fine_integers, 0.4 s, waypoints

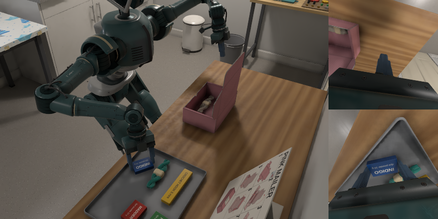R 407 -438 821, 21 -15 -97, 56 83 -1, 75. L 422 246 974, 26 0 -96, 0 100 0, 0. Base. Camera 872 -1025 1682, -41 66 -63, 85 53 0
40679,-43792,82136,8457,27691,-1201,7477,42216,24600,97357,-35,28753,26,0,0,0,0

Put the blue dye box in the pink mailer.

40676,-43795,84530,8457,27683,-1191,6718,42216,24601,97357,-35,28753,25,0,-3,-4,-2
